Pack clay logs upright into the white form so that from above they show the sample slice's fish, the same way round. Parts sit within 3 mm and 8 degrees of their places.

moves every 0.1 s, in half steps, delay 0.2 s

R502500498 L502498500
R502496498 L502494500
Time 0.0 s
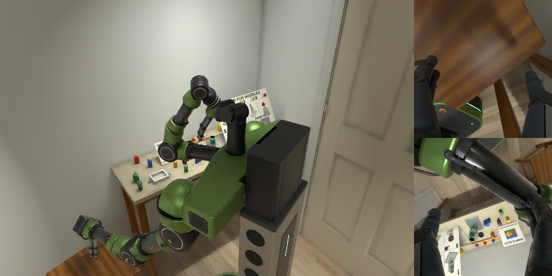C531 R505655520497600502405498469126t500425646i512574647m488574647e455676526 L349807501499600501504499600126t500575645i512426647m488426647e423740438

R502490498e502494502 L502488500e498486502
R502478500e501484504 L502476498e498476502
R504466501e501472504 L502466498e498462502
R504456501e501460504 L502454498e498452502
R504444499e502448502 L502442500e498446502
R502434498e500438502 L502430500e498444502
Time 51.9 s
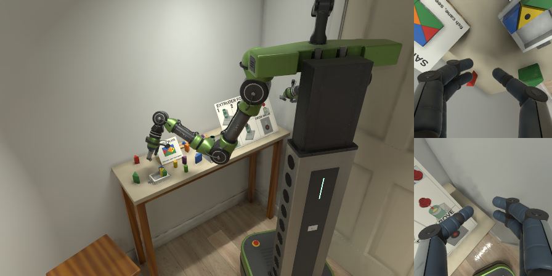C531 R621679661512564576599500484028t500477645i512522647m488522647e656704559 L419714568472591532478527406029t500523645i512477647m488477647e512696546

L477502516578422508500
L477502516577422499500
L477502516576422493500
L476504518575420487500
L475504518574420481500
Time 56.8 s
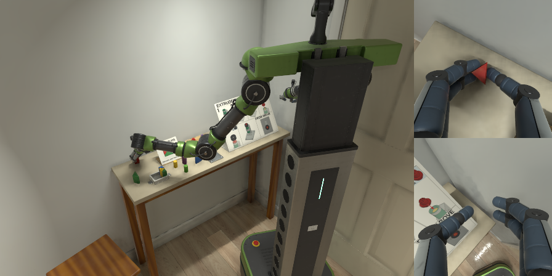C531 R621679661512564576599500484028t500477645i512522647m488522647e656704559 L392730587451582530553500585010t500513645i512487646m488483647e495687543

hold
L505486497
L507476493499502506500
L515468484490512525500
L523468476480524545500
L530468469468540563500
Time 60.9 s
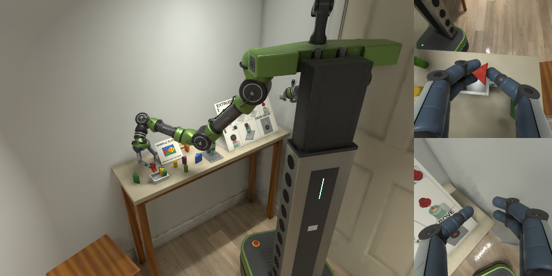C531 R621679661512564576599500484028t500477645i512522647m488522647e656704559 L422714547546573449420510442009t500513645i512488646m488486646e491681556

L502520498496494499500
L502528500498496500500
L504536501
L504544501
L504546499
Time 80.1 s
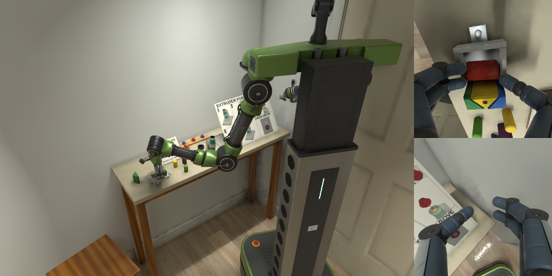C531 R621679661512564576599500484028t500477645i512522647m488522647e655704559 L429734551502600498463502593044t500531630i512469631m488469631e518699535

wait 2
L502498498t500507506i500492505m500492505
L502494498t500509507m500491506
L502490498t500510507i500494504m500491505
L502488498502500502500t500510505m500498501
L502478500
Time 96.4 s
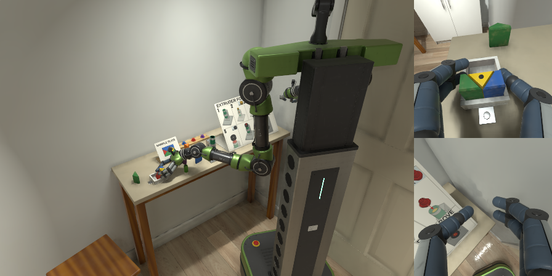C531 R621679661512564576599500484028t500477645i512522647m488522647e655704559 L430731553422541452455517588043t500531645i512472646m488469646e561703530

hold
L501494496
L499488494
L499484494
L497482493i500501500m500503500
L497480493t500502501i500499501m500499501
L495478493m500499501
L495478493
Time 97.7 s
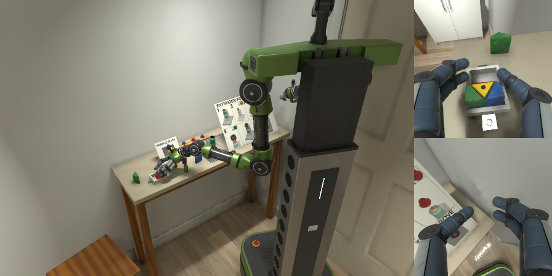C531 R621679661512564576599500484028t500477645i512522647m488522647e655704559 L429726551422541452455517588041t500530646i512471647m488471647e561703530

hold
hold
hold
L502500498
L504504501
L506508501500498500500
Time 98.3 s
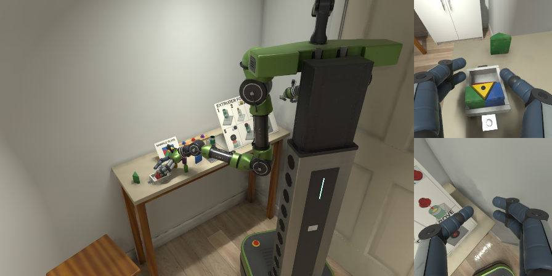C531 R621679661512564576599500484028t500477645i512522647m488522647e655704559 L429726551422541452455517588051t500534646i512467647m488467647e561703530

L508512503
L508516503500496500500
L508518503
L506518503
L504514503
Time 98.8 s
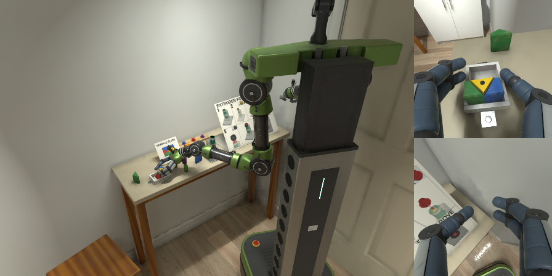C531 R621679661512564576599500484028t500477645i512522647m488522647e655704559 L430728552423541451454517587051t500534646i512467647m488466647e561703530

L504510501
hold
L502502498
hold
hold
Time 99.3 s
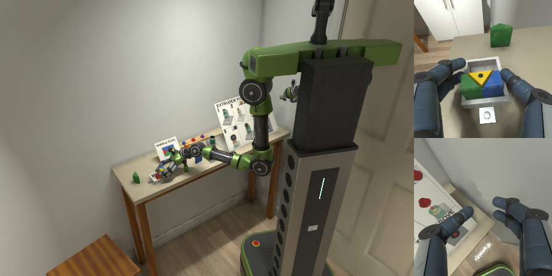C531 R621679661512564576599500484028t500477645i512522647m488522647e655704559 L431730552423541451453517587051t500534646i512467647m488466647e561703529

L500500498502500502500t500498500i500502500m500502500
Lt500497500
Li500502500m500502500
Lt500497500i500503500m500503500
Lt500497499
Lt500499500i500501500m500501500
Lm500501500
hold
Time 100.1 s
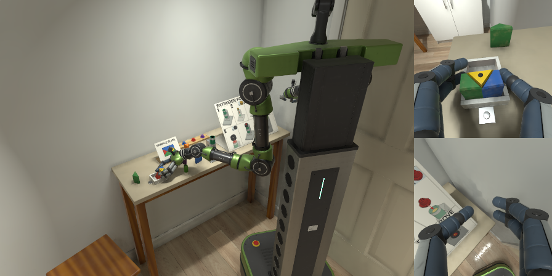C531 R621679661512564576599500484028t500477645i512522647m488522647e655704559 L431730552423540451453516587045t500532646i512470647m488469647e561703529

Li500501500
Lt500497499i500503499m500503499
L500498498
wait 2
L499498496
L497498493m500501500
L494498491
L490498490m500502500
L486498489
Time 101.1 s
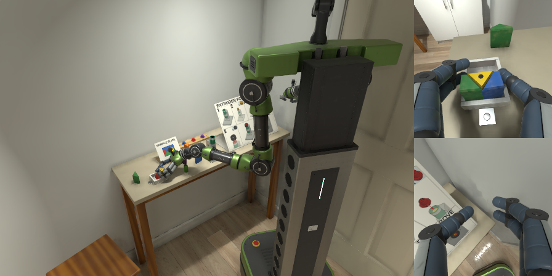C531 R621679661512564576599500484028t500477645i512522647m488522647e655704559 L430730552423540451453516587042t500530645i512472646m488470646e561703530

L486498489
L488498490
L492498490
hold
hold
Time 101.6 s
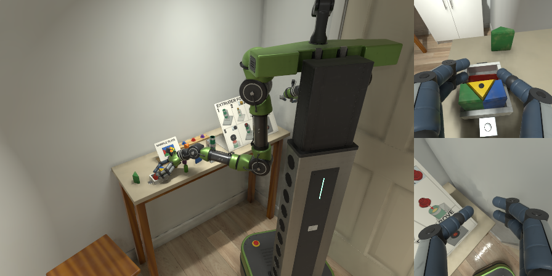C531 R621679661512564576599500484028t500477645i512522647m488522647e655704559 L427730550423540451453516587041t500530645i512472646m488471646e559703531

L498500498
hold
Lm500502500
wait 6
L498500498500496500500
L497500495500494500500
L493498495500492500500
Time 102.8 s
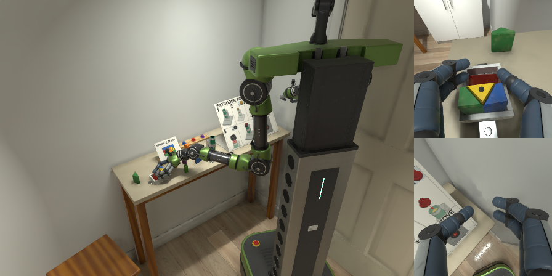C531 R621679661512564576599500484028t500477645i512522647m488522647e655704559 L427730550423540451453516587041t500530645i512472646m488471646e559703531

L491496492m500501500
L490494490
L490494488
L488496488
L488498488
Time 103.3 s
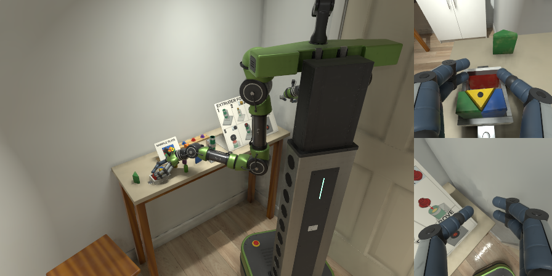C531 R621679661512564576599500484028t500477645i512522647m488522647e655704559 L425730549425540448450516585041t500530645i512472646m488471646e557703532

L490500490
L492504490m500501500
L493506493
L495508493
hold
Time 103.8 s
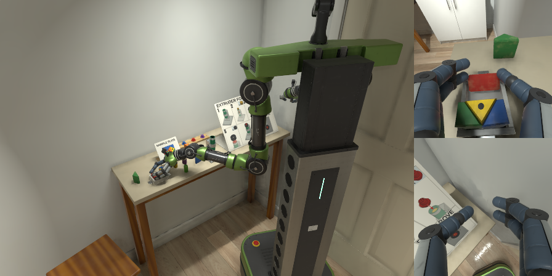C531 R621679661512564576599500484028t500477645i512522647m488522647e655704559 L423729548424540448450516585041t500530645i512472646m488470647e556703532

L499508496
hold
L499508496
hold
hold
L500500498500500500500
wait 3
L500500498
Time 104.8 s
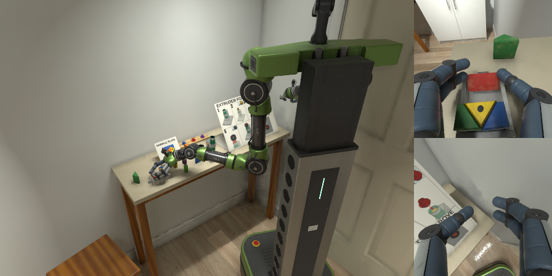C531 R621679661512564576599500484028t500477645i512522647m488522647e655704559 L423729547424540448450515585041t500529645i512472646m488470647e555703533

hold
hold
hold
L500500498
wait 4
Lm500501500
Lt500501500i500499500m500499500
Lt500502500i500498500m500498500
hold
hold
L500498498
hold
hold
hold
L501504496
L501508494500500498500
L501508494
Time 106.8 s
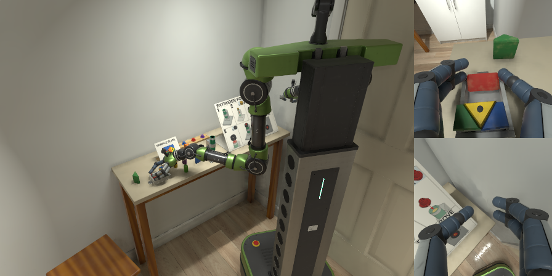C531 R621679661512564576599500484028t500477645i512522647m488522647e655704559 L423729547424540448450515585045t500531645i512471646m488468647e555703533

Lm500501500
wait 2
Lt500499500i500501500m500502499
L500500498t500496500i500503500m500504499
hold
Lt500496500
Lt500496500i500502500m500505500
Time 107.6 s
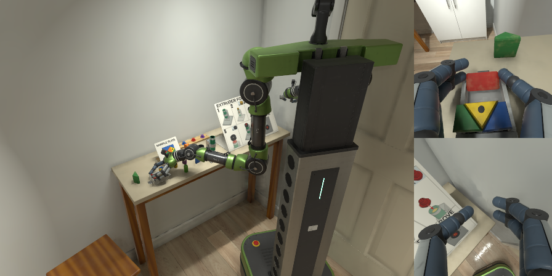C531 R621679661512564576599500484028t500477645i512522647m488522647e655704559 L423730547425541448450516585045t500532645i512471646m488468646e555703533

hold
Lt500496499
Lt500495499i500501500m500506499
hold
L500498498
L502494498
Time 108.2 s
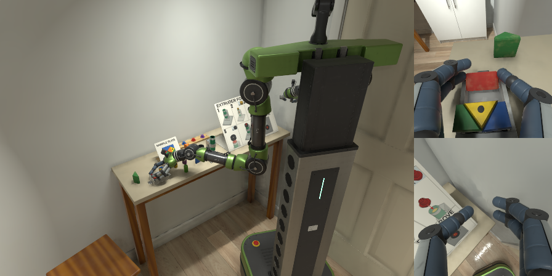C531 R621679661512564576599500484028t500477645i512522647m488522647e655704559 L423731547425541448450516585041t500530645i512475646m488468647e555703533

L502490500
L504484503
L508480503
L510474504
L510472504t500497499
L506472503
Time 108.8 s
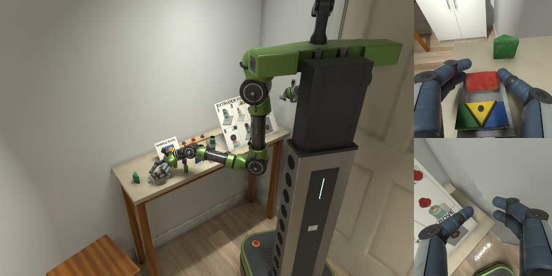C531 R621679661512564576599500484028t500477645i512522647m488522647e655704559 L423728548425541448450516585041t500530645i512475646m488468647e555703532

L504476501
L502482498t500496500
L502488498
hold
hold
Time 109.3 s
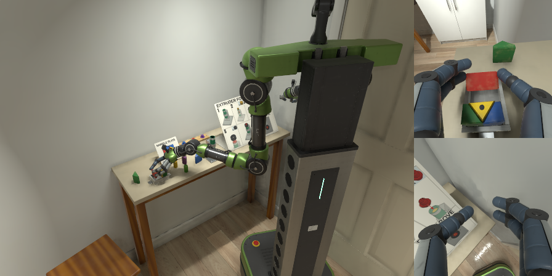C531 R621679661512564576599500484028t500477645i512522647m488522647e655704559 L424724548425541448450516585042t500530645i512475646m488468647e556703532

Lm500505499
Lt500497499
Li500499500
Lt500498499m500504499
L499498494500498500500m500505499
L497498485t500496499i500501500m500506499
L491496472500496500500
L483496456502494502500
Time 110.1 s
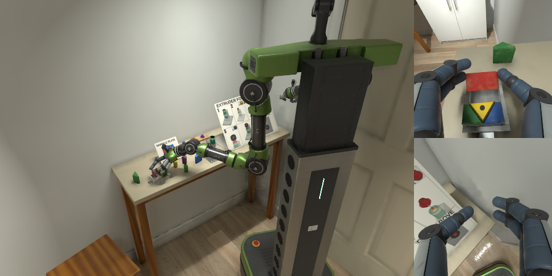C531 R621679661512564576599500484028t500477645i512522647m488522647e655704559 L424723548425541448450516585042t500530645i512474646m488468647e556703532

L478496443502492502500
L473498432502490502500
L470502426500490500500
L469506423500490500500
L469510421500490500500
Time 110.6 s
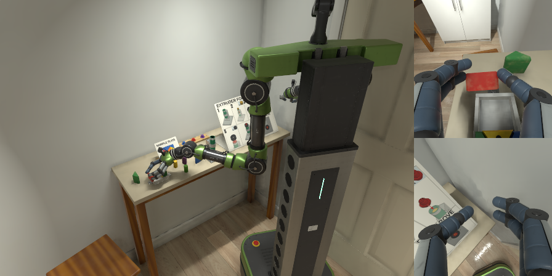C531 R621679661512564576599500484028t500477645i512522647m488522647e655704559 L420723539427540445446515583041t500530645i512475646m488468647e554703533

L469514421502492500500
L469516423502494500500
L472520426500496500500
L475522435
L482526450
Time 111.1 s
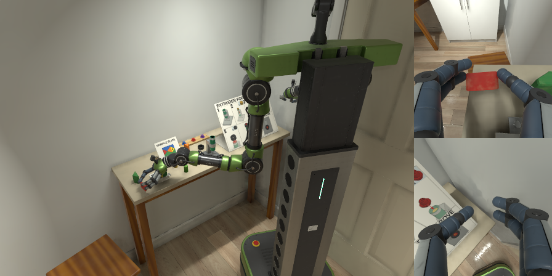C531 R621679661512564576599500484028t500477645i512522647m488522647e655704559 L414726523430541441441514580041t500530645i512475646m488468647e549704535

L490524466
L495522481
L500516490
L504512499
L509508506
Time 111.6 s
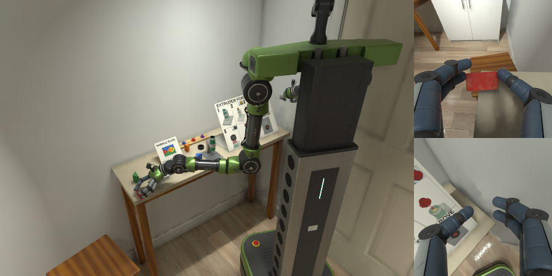C531 R621679661512564576599500484028t500477645i512522647m488522647e655704559 L410731515431541441441515579041t500530645i512475646m488468647e546704535

L511506508
L513506508
L511506508
L511506508
L511506506
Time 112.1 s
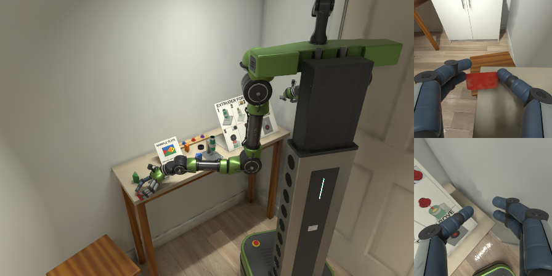C531 R621679661512564576599500484028t500477645i512522647m488522647e655704559 L412733516431540440441515579041t500530645i512475646m488468647e547704535

L510504504
hold
hold
hold
hold
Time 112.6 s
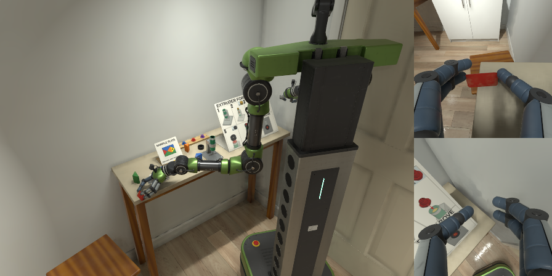C531 R621679661512564576599500484028t500477645i512522647m488522647e655704559 L413734518431541440441515579041t500530645i512475646m488468647e548704535

Lt500498500m500503500
Lt500501500m500501500
Lt500502500i500498500m500499500
Lt500503500i500497500m500497500
Lt500504500i500495500m500496500
Lt500505500i500490500m500495500
Lm500498500
Lt500503501i500493501
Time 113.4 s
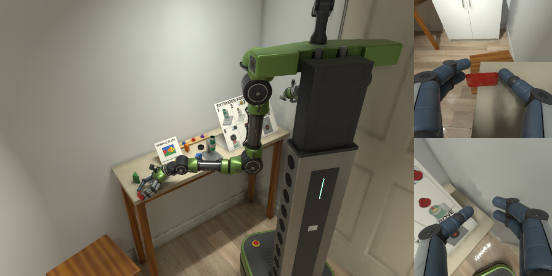C531 R621679661512564576599500484028t500477645i512522647m488522647e655704559 L413734518431541440441515579047t500533645i512473646m488465647e548704535

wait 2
Lt500501500
hold
L502494500
L502488500
L502478498
